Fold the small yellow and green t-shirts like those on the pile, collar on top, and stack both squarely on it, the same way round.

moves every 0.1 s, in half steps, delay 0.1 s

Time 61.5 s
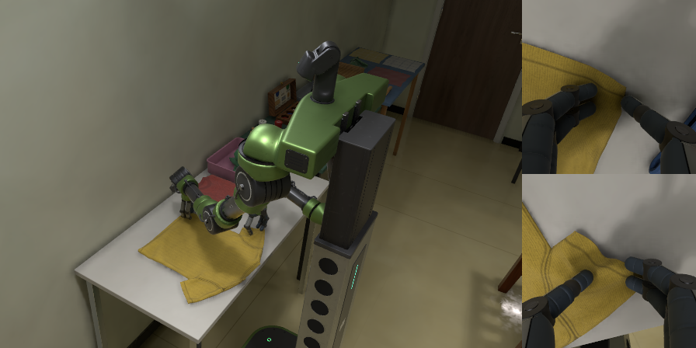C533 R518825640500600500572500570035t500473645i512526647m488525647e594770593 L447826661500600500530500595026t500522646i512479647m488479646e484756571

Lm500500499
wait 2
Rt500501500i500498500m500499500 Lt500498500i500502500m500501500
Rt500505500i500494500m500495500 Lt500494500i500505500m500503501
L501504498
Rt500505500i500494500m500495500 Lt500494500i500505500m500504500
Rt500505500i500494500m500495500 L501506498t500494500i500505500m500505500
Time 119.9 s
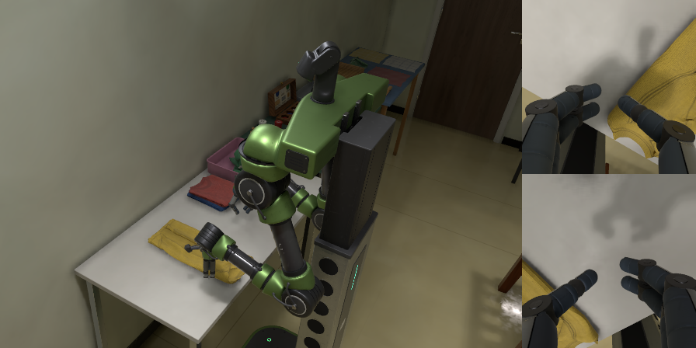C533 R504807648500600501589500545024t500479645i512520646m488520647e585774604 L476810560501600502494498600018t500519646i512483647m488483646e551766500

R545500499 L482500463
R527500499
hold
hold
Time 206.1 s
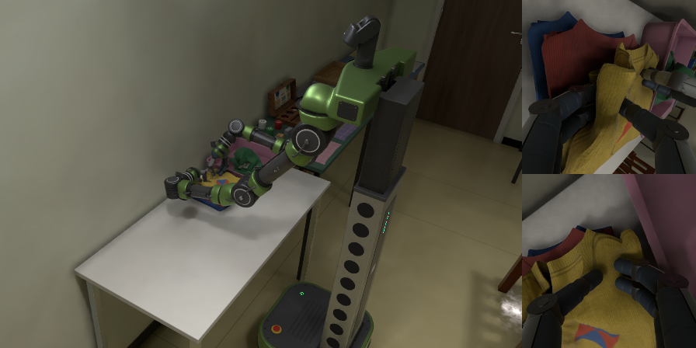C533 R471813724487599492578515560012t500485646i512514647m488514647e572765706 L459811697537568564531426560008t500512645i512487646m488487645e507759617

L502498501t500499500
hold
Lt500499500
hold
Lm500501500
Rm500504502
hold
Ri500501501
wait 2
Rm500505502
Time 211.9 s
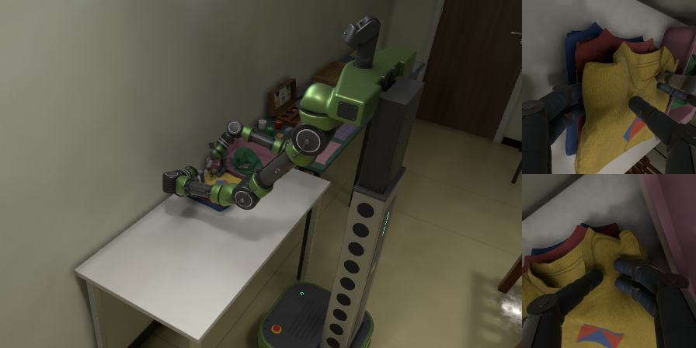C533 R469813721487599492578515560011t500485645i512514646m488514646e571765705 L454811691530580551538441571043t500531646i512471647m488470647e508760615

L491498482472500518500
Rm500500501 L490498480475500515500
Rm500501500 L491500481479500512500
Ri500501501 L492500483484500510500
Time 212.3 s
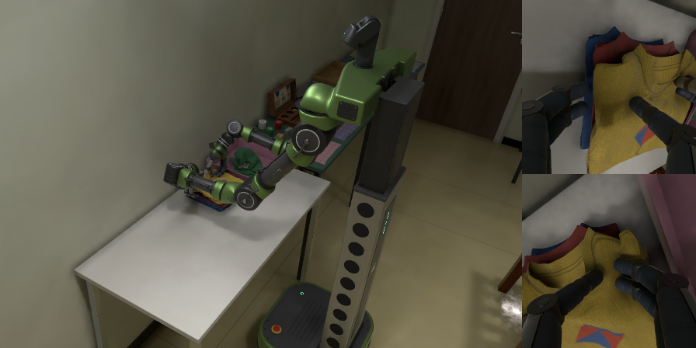C533 R469813721487599492578515560011t500485645i512514646m488514647e571765705 L452812688522590538543456579044t500531646i512470647m488470647e511761615

hold
hold
Ri500501500
L501498498
hold
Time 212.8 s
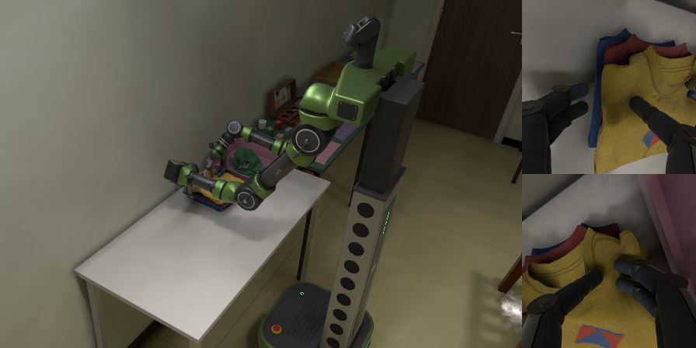C533 R469813721487599492578515560012t500485645i512514647m488514646e571765705 L451812686518593533544462581044t500532646i512470647m488470647e511762616

hold
Rm500500501
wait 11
Rm500500499
Ri500502500
hold
hold
Ri500501501m500500501
hold
hold
hold
L504498497501500498500
L504496495506500496500
L507494490511500492500
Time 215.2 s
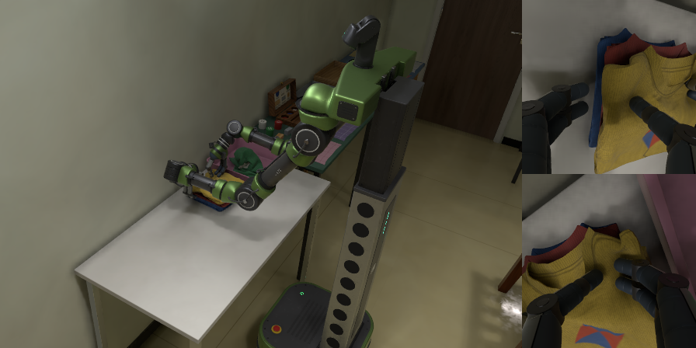C533 R469813721487599492578515560012t500485645i512514647m488514647e571765705 L451812686519592533544462581044t500532646i512470647m488470647e511762615

L510492489516500490500
L511490485521500488500
L513490486525500485500
L513488486525500483500
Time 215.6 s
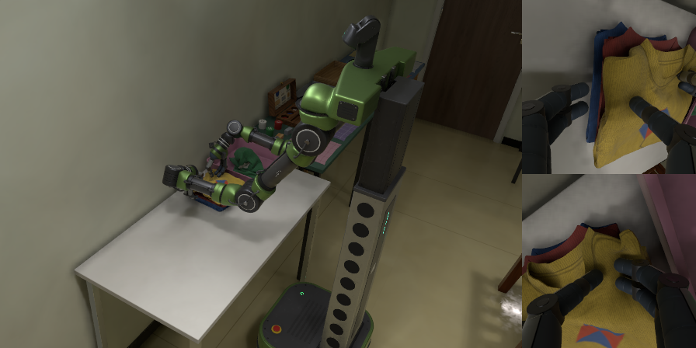C533 R469813721487599492578515560012t500485645i512514647m488514647e571765705 L453811684524588542541452577044t500532646i512470647m488470647e511762613

L514488489525500483500
L514488498519500487500
L515492509512500493500
L514494518506500496500
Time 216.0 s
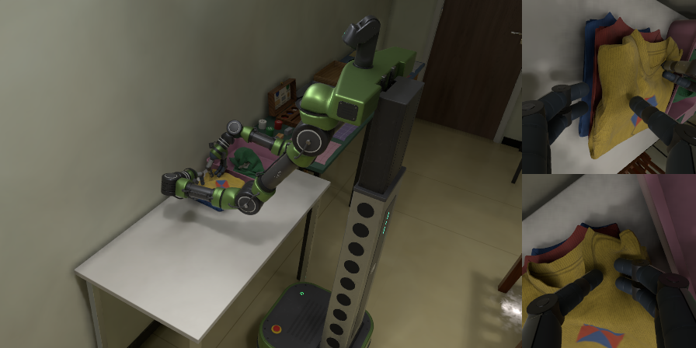C533 R469813721487599492578515560012t500485645i512514647m488514647e571765705 L455809683532579553537438570044t500532646i512470647m488470647e511763611

L515496520
L516496523503500499500
L516496523
L515498520
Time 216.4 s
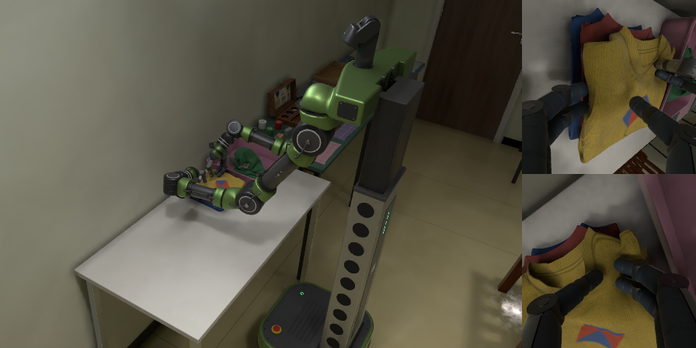C533 R469813721487599492578515560012t500485645i512514647m488514647e571765705 L457808687533577555536436568044t500532646i512470647m488470647e512763612

L512498517
L511498514
L508498511
L506498507
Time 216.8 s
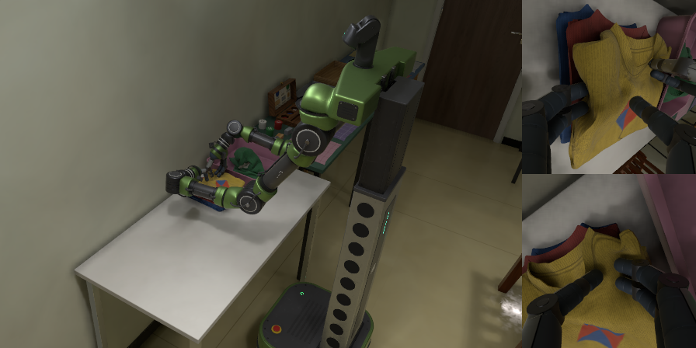C533 R469813721487599492578515561012t500485645i512514647m488514647e571765705 L459808690533577555536436568044t500532646i512470647m488470647e513763613

hold
hold
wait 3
R503496499 L497498492
R503488499 L492498483
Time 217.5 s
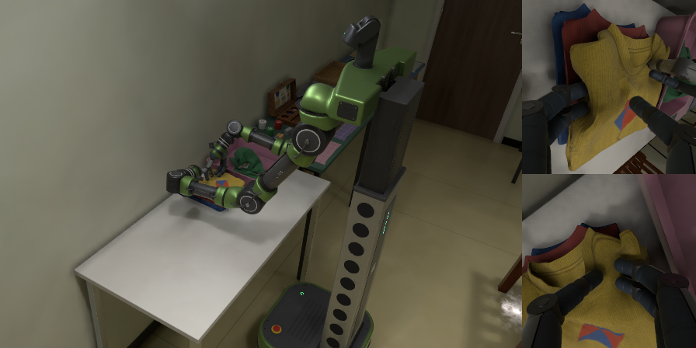C533 R469813721487599492578515560012t500485645i512514647m488514647e571765705 L459808690533577555536436568044t500532646i512470647m488470647e513763613

R503480499i500501500 L485498471499500502500
R504470500500502500500 L480496462
R508460502501502498500 L474494452496500503500
R512452503501504498500i500499500 L471492444494500504500
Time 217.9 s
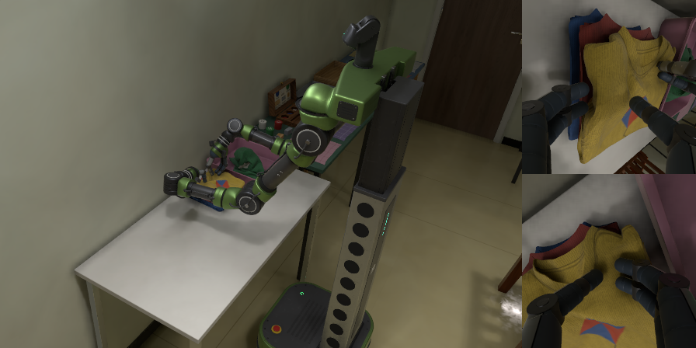C533 R469810721487599492578515560012t500485645i512515647m488514647e571765705 L456808685532577555536437568044t500532646i512470647m488470647e512763612

R522446504502506496500 L473490439489498504500
R531444504504506497500 L478486434485496504500
R542444504504506497500 L488482435482492505500
R551448504504508497500 L496480438478490505500
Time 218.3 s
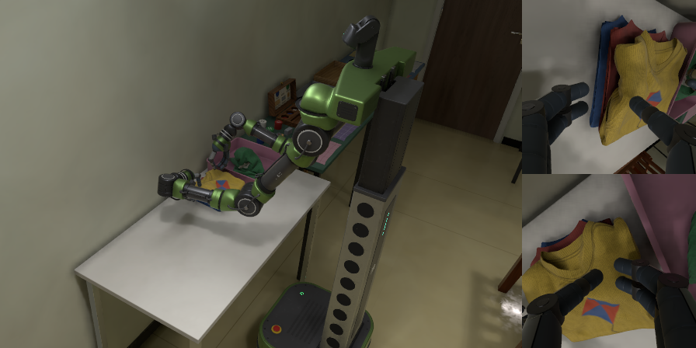C533 R473801722488599494580513558012t500485645i512514647m488514647e572765704 L451806675530581550536442573044t500532646i512470647m488470647e511763609

R559454506504508497500 L505478443478488505500
R564458505504508497500 L509476447477486502500
R565464506504508497500 L517474450477484502500
R565468506504508497500 L519474454477484502500
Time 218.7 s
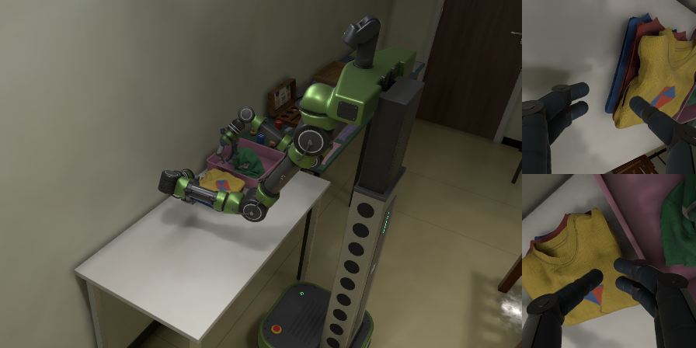C533 R483793723489599497583511554012t500485645i512514647m488514647e578768703 L452803665524588541532453582044t500532646i512470647m488470647e515766605

R567470507504508497500 L522474457478482505500
R568474505504508497500 L523474460478482505500
R570474506504508497500 L527474462478482505500
R571478504504508497500 L529472465478480505500
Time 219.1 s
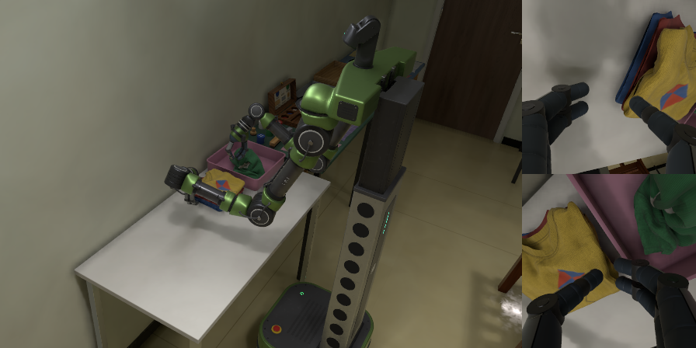C533 R494788724490600499586509551012t500485645i512514647m488514647e585771701 L455799658518593532524465590044t500532646i512470647m488470647e522769603

R570478506504508497500 L532472469478480505500
R570480506503508499500 L534472470478480505500
R572482507503508499500 L533472471479480508500
R572484507503508499500 L535474472479480508500
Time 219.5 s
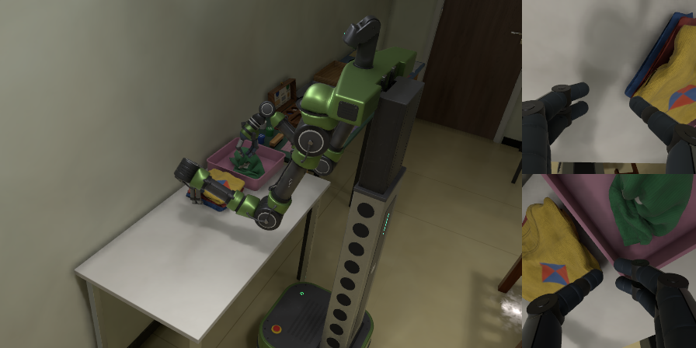C533 R505785725491600501588507547012t500485645i512514647m488514647e592773699 L460795652512597521514477596044t500532646i512470647m488470647e529772601

R566486504504508497500 L535476477481482507500
R560488504 L532478479482484505500
R547490502503504499500 L525482485487486505500
R534492503501504498500 L518486489489490504500
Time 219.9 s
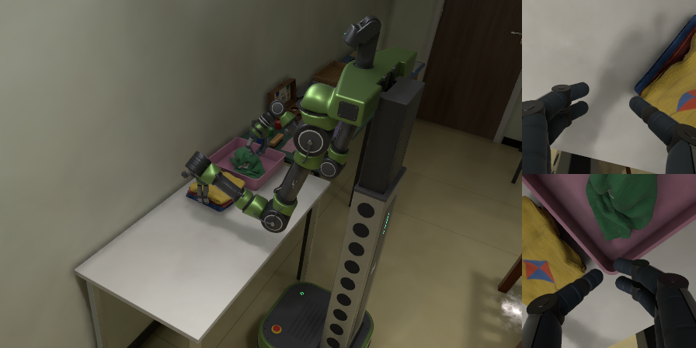C533 R516783726492600503590506543012t500485645i512514647m488514647e599775696 L465791648507599511504488599044t500532646i512470647m488470647e535774600

R522496501
L508496497
hold
hold
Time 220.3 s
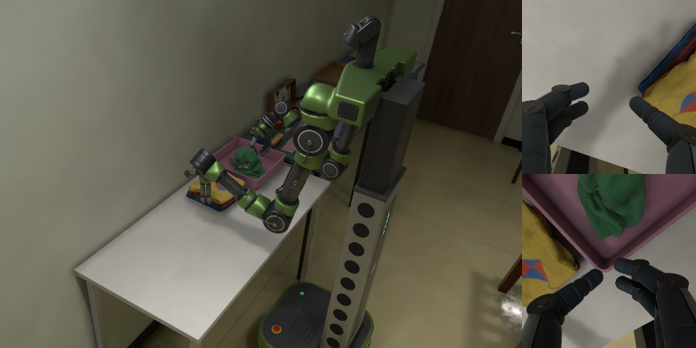C533 R519782727493600504591505542012t500485645i512514647m488514647e601775695 L467789647505600508501492600044t500532646i512470647m488470647e537774600

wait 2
R501500507500502500500t500496500i500504500m500504500
R500502520500504500500t500488500i500513500m500512500
R497504534500508500500t500482500i500518500m500518500
R496506547498510499500i500515500
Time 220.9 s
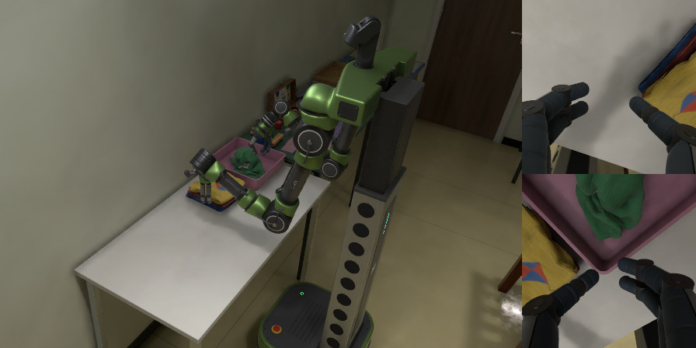C533 R519782728493600504591505540026t500477646i512521647m488521647e601775696 L467789647505600508501492600044t500532646i512470647m488470647e537774600

R495508562498514499500
R494510570498516499500
R493510576499518497500
R493510576499518497500
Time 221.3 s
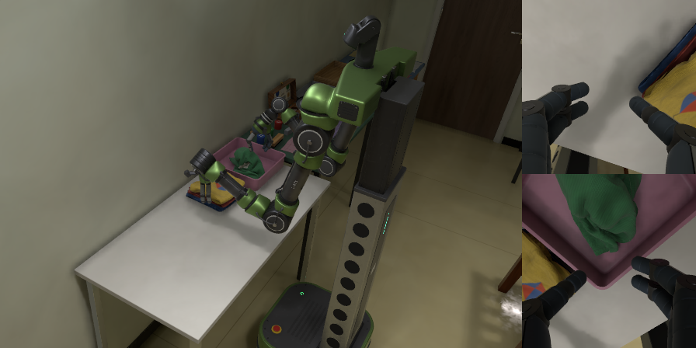C533 R518784739494600503594505533049t500466645i512533647m488532647e598775699 L467789647505600508501492600044t500532646i512470647m488470647e537774600

R493510576499518497500
R495510577499518497500
R494510579499518497500
R494510579499518497500
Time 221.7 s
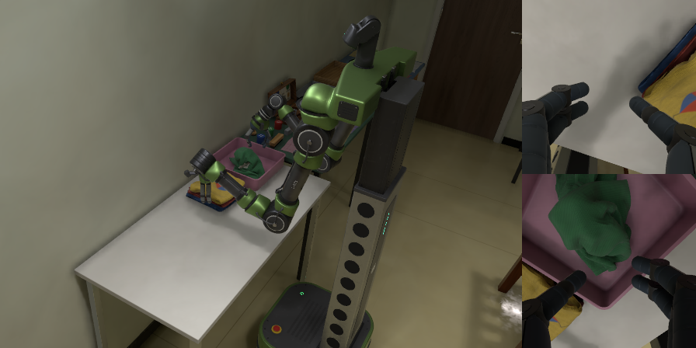C533 R517786752496600502597503523049t500466645i512533647m488533647e594773705 L467789647505600508501492600044t500532646i512470647m488470647e537774600

R492510578499518497500
R493510576499518497500
R493510576498520499500
R494510574498518499500
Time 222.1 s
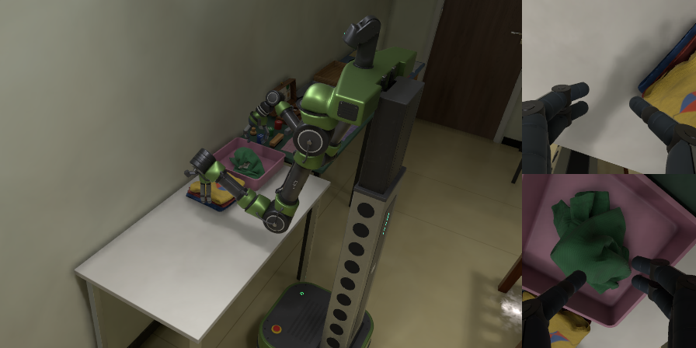C533 R515788765498600501599502512049t500466645i512533647m488533647e590770711 L467789647505600508501492600044t500532646i512470647m488470647e537774600

R494510570499516497500
R495508562501514498500
R497506549501512498500
R498504537500510500500
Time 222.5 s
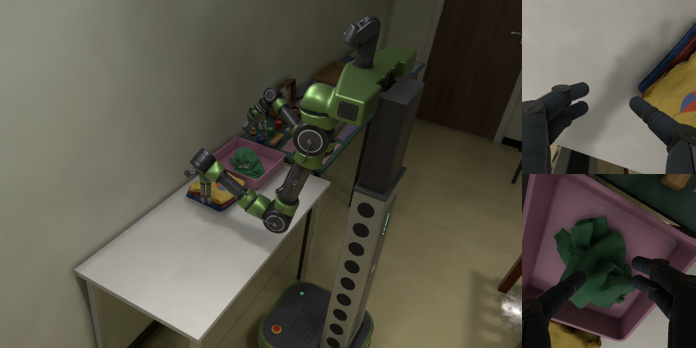C533 R514790777499600500600501503049t500466645i512533647m488533647e586768718 L467789647505600508501492600044t500532646i512470647m488470647e537774600

R499502522
hold
hold
hold
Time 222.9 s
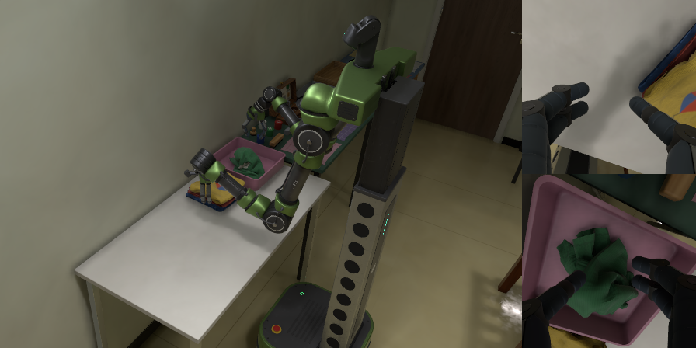C533 R513790781499600500600501499049t500466645i512533647m488533647e585766720 L467789647505600508501492600044t500532646i512470647m488470647e537774600

hold
R501504498503500499500t500505500i500495500m500494500
R500512500
R498524504503502499500t500505500i500495500m500494500
R497534507505502498500t500501500i500499500m500499500
R496544509507504499500t500506499i500495499m500495499
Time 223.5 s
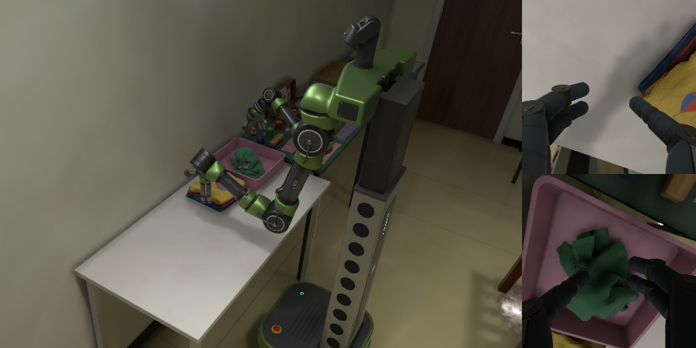C533 R513792781500600501600500499040t500470646i512529647m488527647e585766720 L467789647505600508501492600044t500532646i512470647m488470647e537774600

R496550509508504497500t500503500i500497500m500498500
R496554509508504497500t500504499i500496499m500496499
R496556509510502498500t500500501i500499500m500501500
R495556511509502500500t500499500m500501500
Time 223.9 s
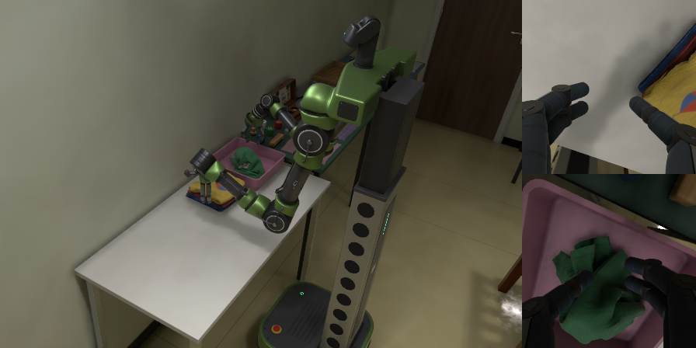C533 R512801783502600505600499497033t500474645i512525646m488524647e586767718 L467789647505600508501492600044t500532646i512470647m488470647e537774600

R495556511509504500500
R495550511507504499500
R496544509507504499500
R497534505
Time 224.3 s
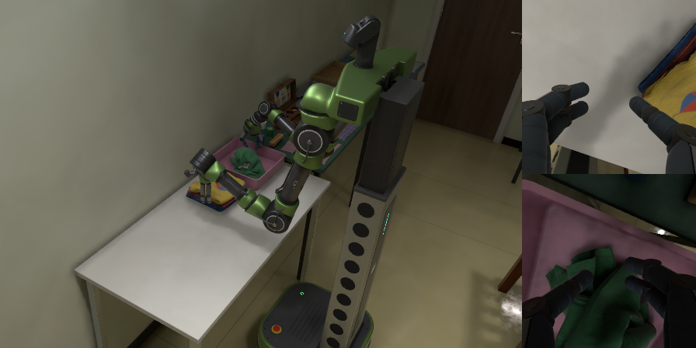C533 R511810785503600510600498495034t500474645i512525646m488525646e586768717 L467789647505600508501492600044t500532646i512470647m488470647e537774600

R498526504504502500500
R501514503
hold
hold
